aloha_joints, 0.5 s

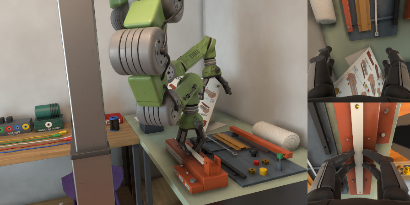R joints -51 -45 65 78 138 121 10, 257 22 67, 0 0 -100, -100 0 0, 16, tips 18 -16 146, 18 16 146, -18 16 146, -18 -16 146. L joints 20 -4 62 59 127 151 94, 517 317 207, 9 -12 -99, -99 12 -11, 126, tips 18 74 147, 18 -74 147, -18 -74 147, -18 74 147. Torso joints 811. Base. Camera -116 -852 472, 25 94 -22, 96 -27 -6
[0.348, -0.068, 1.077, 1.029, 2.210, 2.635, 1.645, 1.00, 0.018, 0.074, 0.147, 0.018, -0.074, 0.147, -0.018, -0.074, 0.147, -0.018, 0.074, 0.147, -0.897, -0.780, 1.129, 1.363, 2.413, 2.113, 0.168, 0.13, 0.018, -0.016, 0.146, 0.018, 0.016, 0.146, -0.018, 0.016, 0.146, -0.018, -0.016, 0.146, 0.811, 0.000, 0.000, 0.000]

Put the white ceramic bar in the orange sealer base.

[0.348, -0.068, 1.077, 1.029, 2.210, 2.635, 1.645, 1.00, 0.018, 0.074, 0.147, 0.018, -0.074, 0.147, -0.018, -0.074, 0.147, -0.018, 0.074, 0.147, -0.898, -0.775, 1.118, 1.361, 2.420, 2.101, 0.175, 0.14, 0.018, -0.018, 0.146, 0.018, 0.017, 0.146, -0.018, 0.017, 0.146, -0.018, -0.018, 0.146, 0.811, 0.000, 0.000, 0.000]
